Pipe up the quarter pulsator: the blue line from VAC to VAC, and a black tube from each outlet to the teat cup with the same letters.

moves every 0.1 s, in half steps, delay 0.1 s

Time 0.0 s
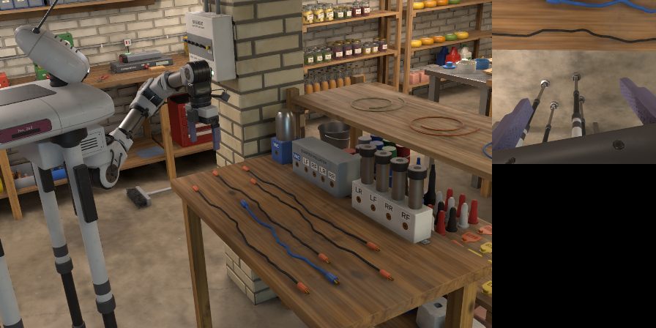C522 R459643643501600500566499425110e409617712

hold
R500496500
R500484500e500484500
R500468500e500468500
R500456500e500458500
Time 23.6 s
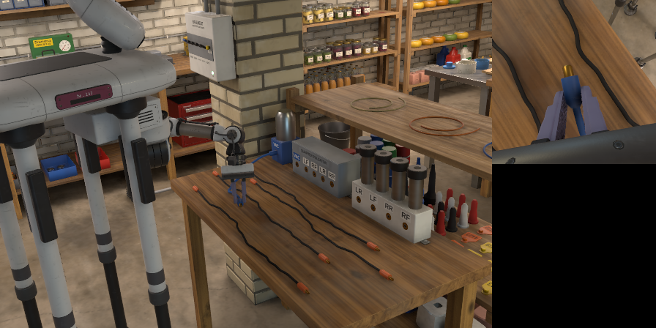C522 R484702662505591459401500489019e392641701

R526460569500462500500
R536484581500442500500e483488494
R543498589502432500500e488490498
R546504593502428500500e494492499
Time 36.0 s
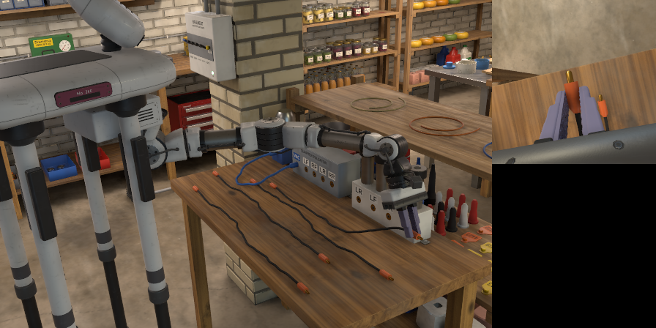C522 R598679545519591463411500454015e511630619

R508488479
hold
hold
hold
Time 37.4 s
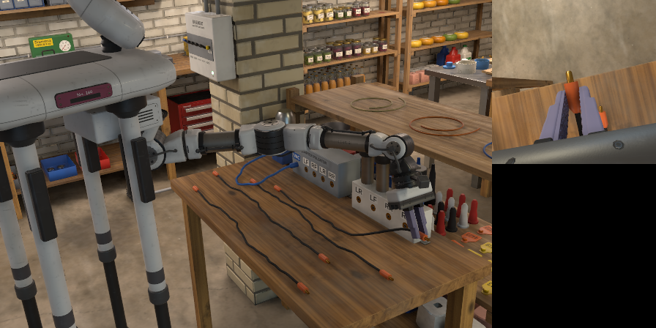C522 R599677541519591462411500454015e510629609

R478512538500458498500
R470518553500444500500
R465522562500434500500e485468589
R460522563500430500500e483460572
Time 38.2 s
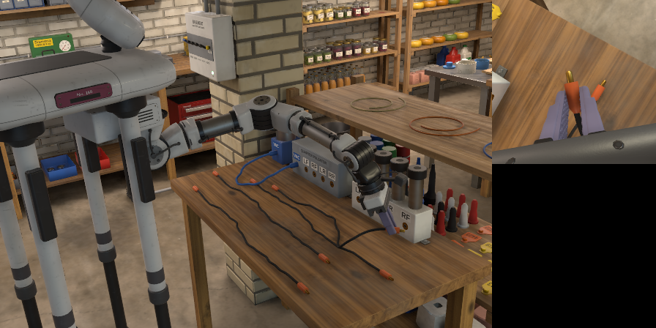C522 R587684562541590489473500404015e506618639

R474526597502452500500e480486549
R479528610500462500500e475492560
R480532616500470502500e470494567
R481532619500472500500e468498567
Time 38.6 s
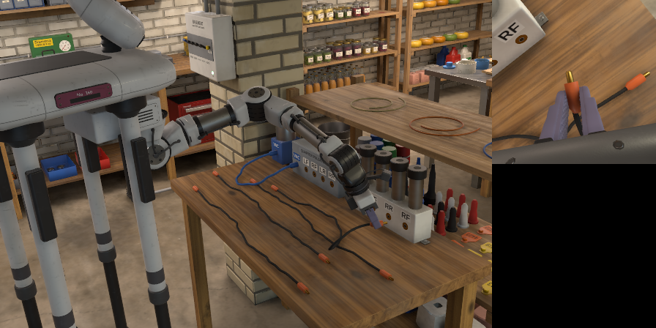C522 R581690583542590505510500400015e501614649

R489532612500472500500e472506557
R497536600500474500500e479512543
R517540577502474500500e497524516
R530542553502474500500e512530492
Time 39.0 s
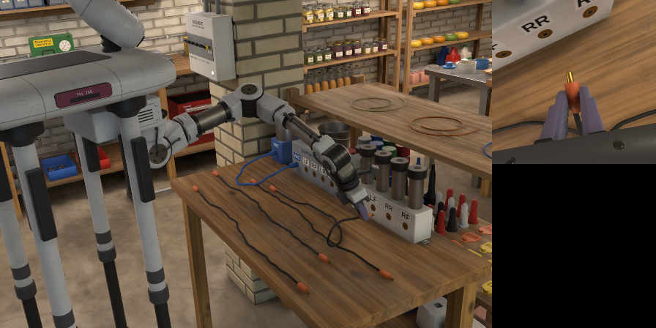C522 R579697607540591513530500405015e495615662

R531532529500478500500
R523520515500486498500
R513510507500494498500
hold
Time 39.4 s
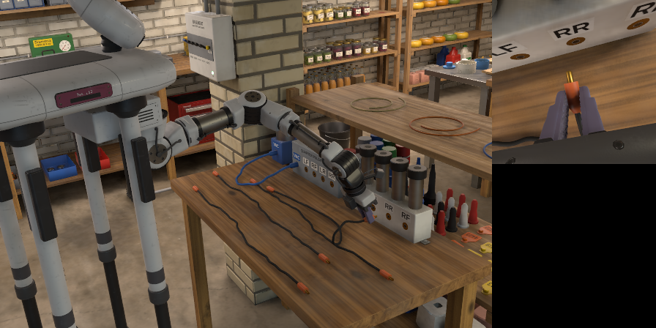C522 R585704615537591519545501411015e498621660

hold
hold
hold
hold
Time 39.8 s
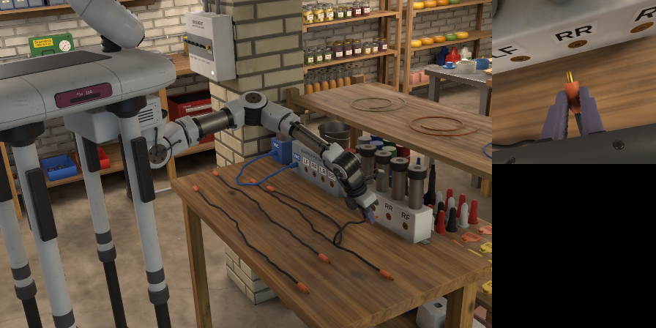C522 R586705615538591520545500411015e498621660

R500498498
hold
hold
hold
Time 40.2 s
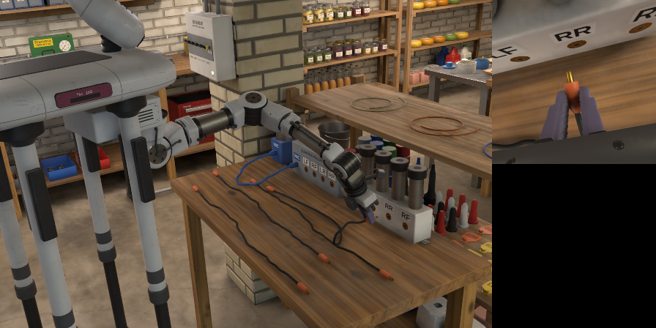C522 R586704615538591519545500411015e498621659

R509500498
R520502494
R530502492
R534502495
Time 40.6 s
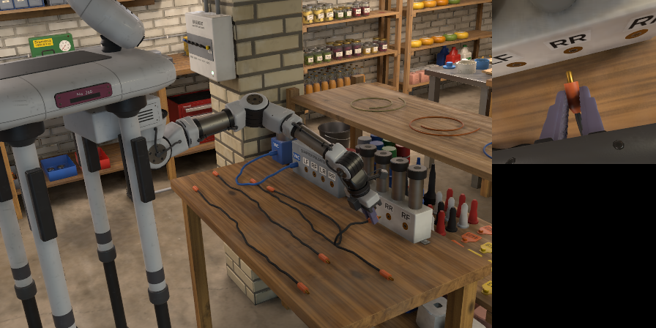C522 R588705614537591519545500411015e499622658

R530500502
R523500507
R517500508
R511500504e504498493
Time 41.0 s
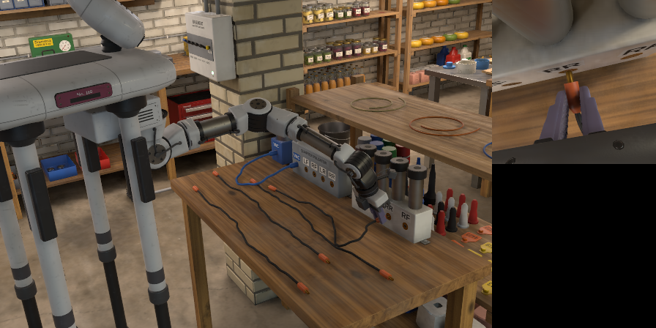C522 R594705615537591520546500411015e501625654

hold
hold
hold
hold
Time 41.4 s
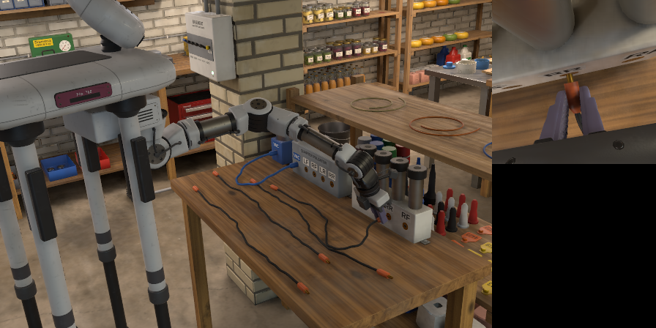C522 R595705615537591520546501411015e502625653

hold
hold
R513498505
R521500508501500496500
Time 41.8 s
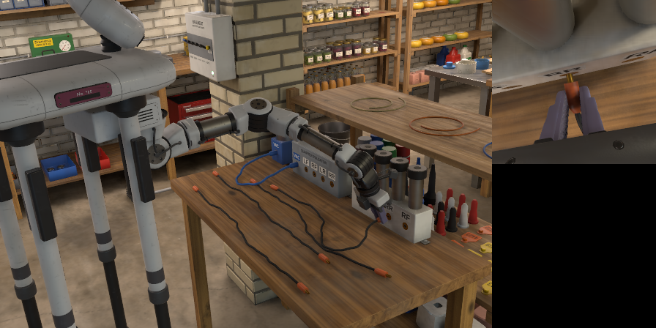C522 R595705615537591520546501411015e502625653

R522500511503502495500
R524500511503502495500
hold
hold
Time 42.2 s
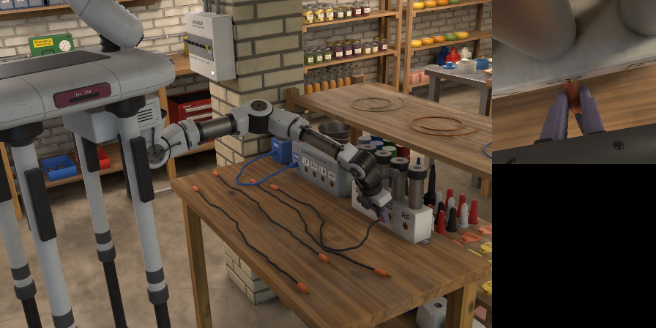C522 R597705616537591521546502411015e502626652

hold
R508498502499502496500
R500498498498502498500
hold
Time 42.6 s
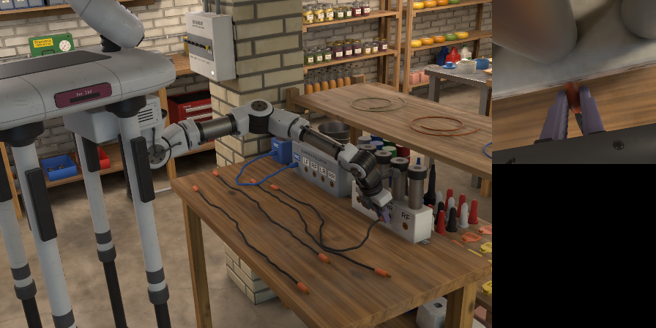C522 R597705617537591520546501411015e502626652

R500498498500500500518
hold
hold
hold
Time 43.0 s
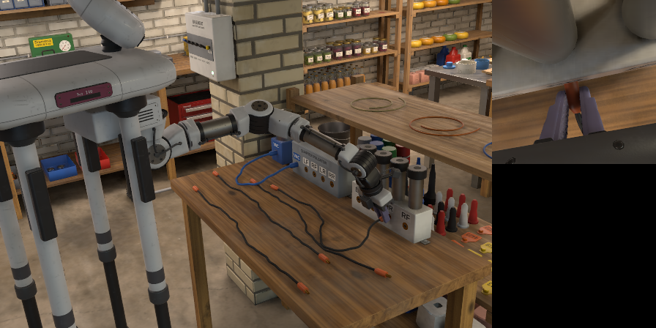C522 R597705617537591520546501411015e502626652

hold
hold
R500500502
hold
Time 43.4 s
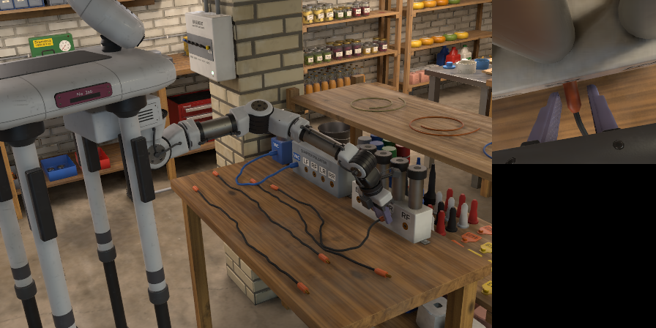C522 R597705616537591520546501411033e502626652

hold
hold
R495488497
R487474493
R470454486500492500500e490460508
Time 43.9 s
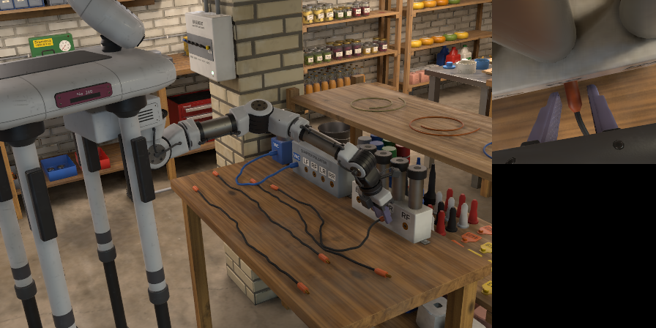C522 R597704616537591520546501411033e502626653

R451442480500482500500e489446506
R431444479500464500500e487444503
R416454491500450500500e485450505
R412474529502444498500e477460522
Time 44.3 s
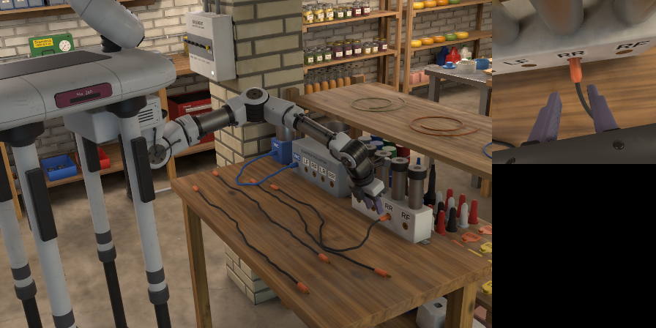C522 R587693612534591525558500419033e500615654

R414492568502444500500e469472542
R420502598500444500500e459478557
R423506613500446500500e452484563
R424508619502448502500e446506574
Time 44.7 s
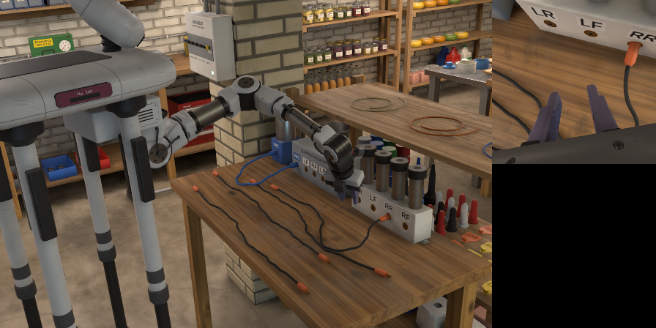C522 R569690624522590536586500448033e493608662

R424508617502448502500e443518576
R424510617500448500500e439510569
R425508615500450500500e437498558
R425506615502450500500e436494552
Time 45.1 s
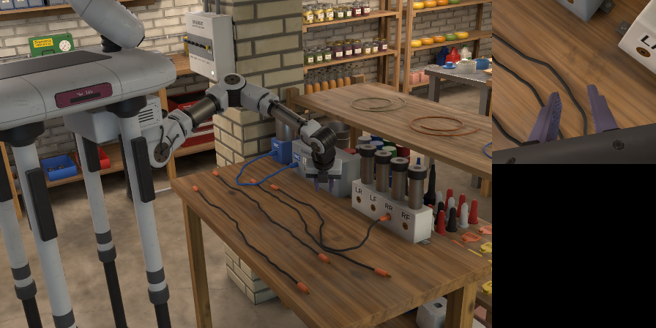C522 R552691650506591542599500485033e480609678

R425508615502448500500e435494548
R427508615500448500500e433498545
R427508613500450500500e432500541
R428506610502452500500e438502534
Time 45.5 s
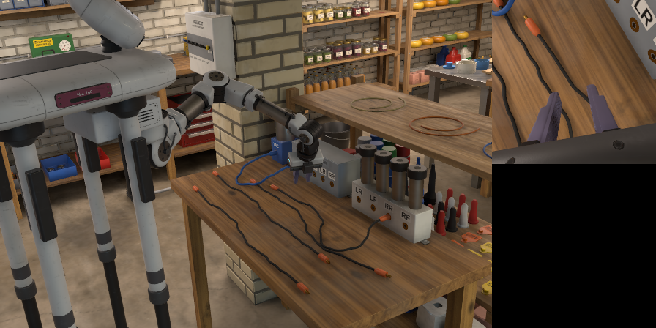C522 R536693676490591541597500524033e466609689

R434506601502454500500e445502527
R451504576500466500500e459502520
R469504549500478500500e475502511
R485502521
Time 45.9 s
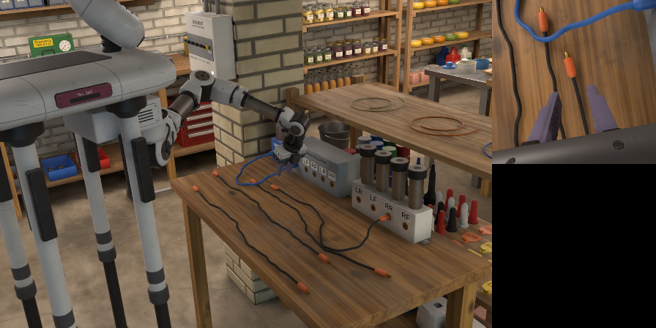C522 R523694697478591536584500554033e453609695

hold
R500498500500500500500
R500500500
hold
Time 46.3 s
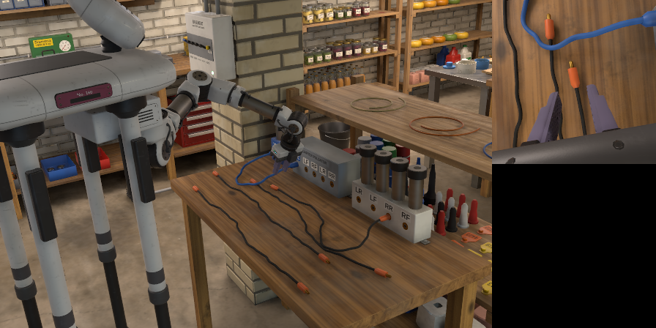C522 R521695700476590535582500557033e452609696

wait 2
R502502500
hold
R500500500
hold
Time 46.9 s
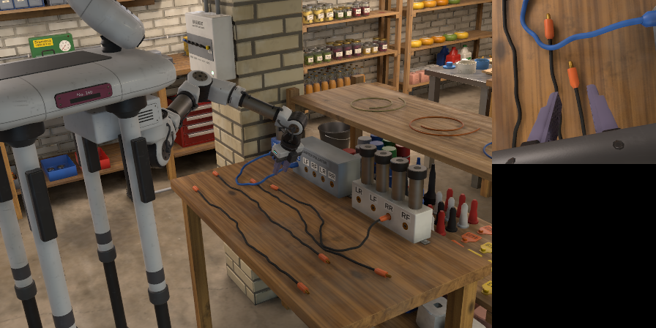C522 R521695700476590535582500557033e452609696

hold
R498512502
R495524505
R489544512
R487558516
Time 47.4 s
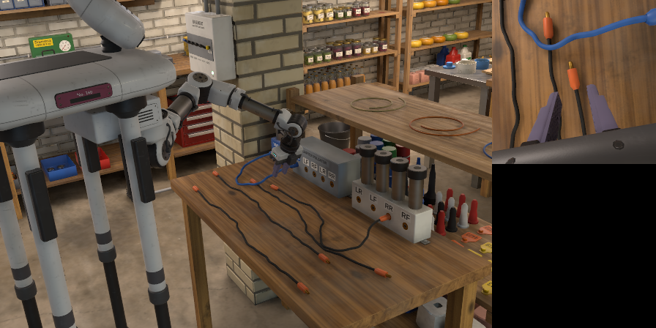C522 R520698701476590535582500557033e452611697

R488560516e500532508
R488554516e503524505
R489542512
R492530511
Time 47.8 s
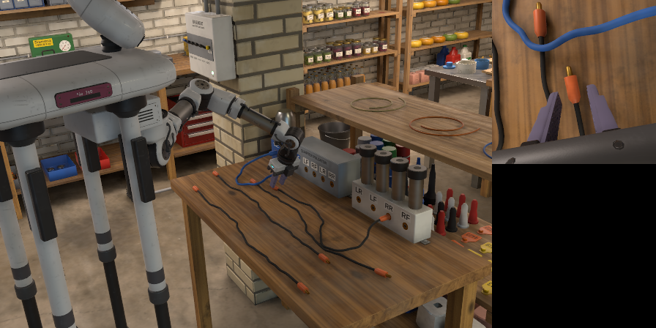C522 R518711704475590535582500557033e452617698

R494520509
R497512505
R500506502
hold
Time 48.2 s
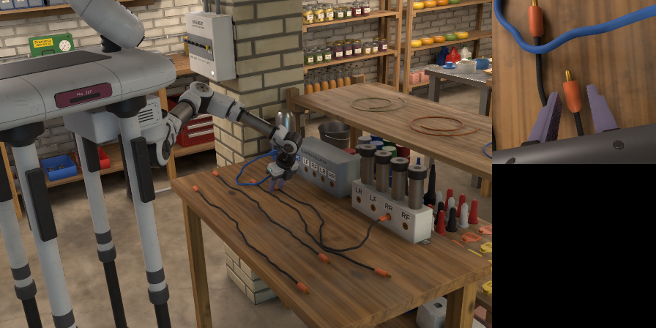C522 R517714706476590535582500557033e451620699

hold
R500504502500498502467
hold
R498504502500500500500
hold
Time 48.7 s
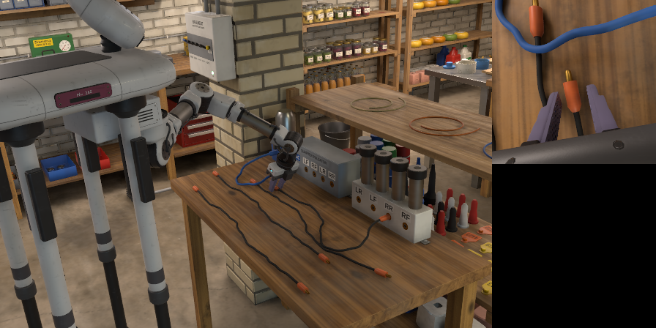C522 R517714706475590535581500558033e451620699

R496504499
hold
hold
hold
R498490500500504502500
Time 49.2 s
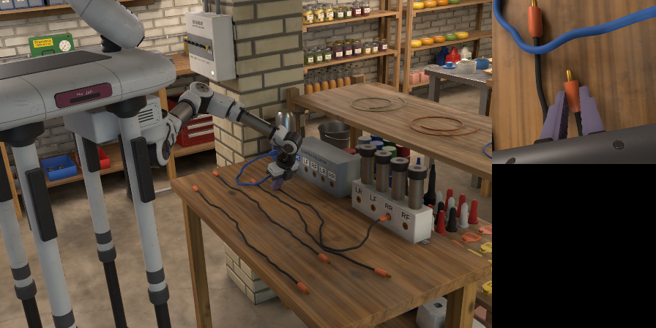C522 R517714706476590535582499558015e451620699

R498470500500512502500
R500440500498522500500e480456498
R501422496498530502500e475442495
R510424490500540502500e475446493
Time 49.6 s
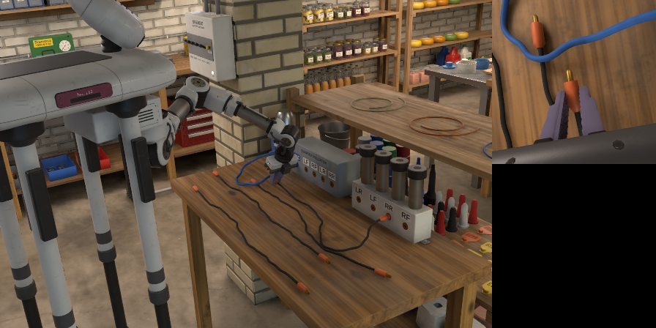C522 R517706706480591538588500547015e448615699

R521442480500550502500e473474501
R536468465498560500500e480502506
R547490453498570500500e493508505
R552502446498574500500e502502500
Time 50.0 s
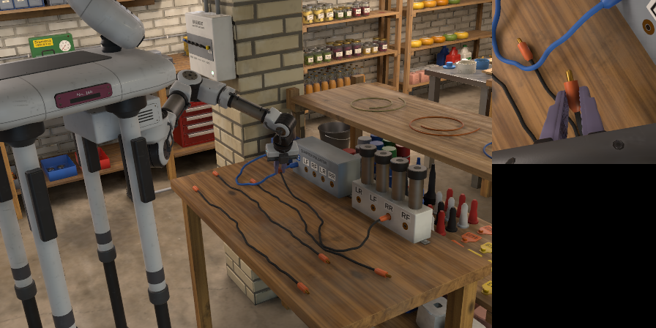C522 R522695700496590542600500508015e443609699

R555506442498576502500e506500499
R555508442498576502500e508506500
R555510444498576500500e504506501
R554512448498574500500e506510501
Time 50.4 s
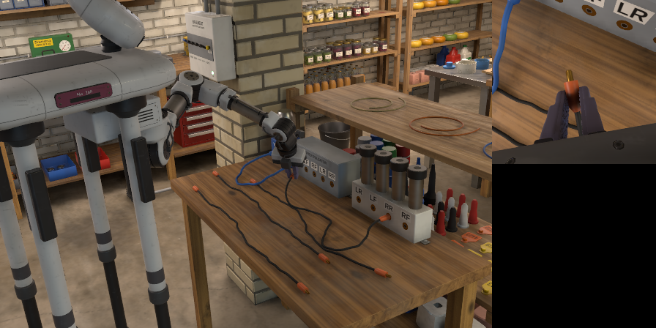C522 R534696687519591538588501453015e445610699

R556516459498570500500e510518502
R556526479498560500500e514528503
R553534499498546500500e518532502
R541532509498530500500
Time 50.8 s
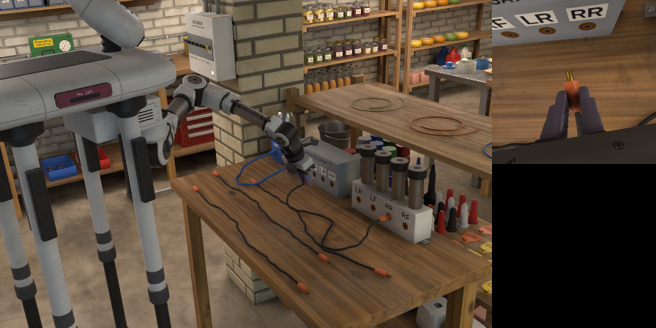C522 R546700680535591524556501417015e447613699

R527522510500518500500
R512510509
R504504503500502500500
hold
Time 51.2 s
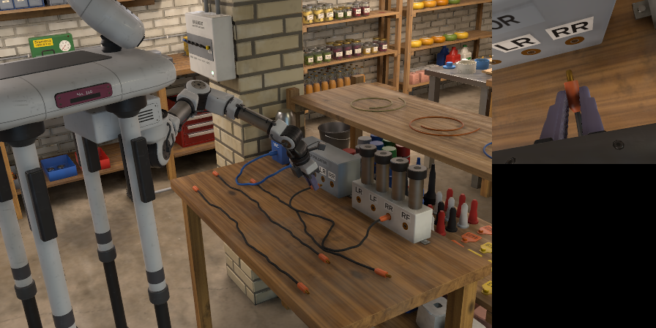C522 R551704682537591520546501411015e449618699

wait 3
R500498500
hold
R498498500
hold
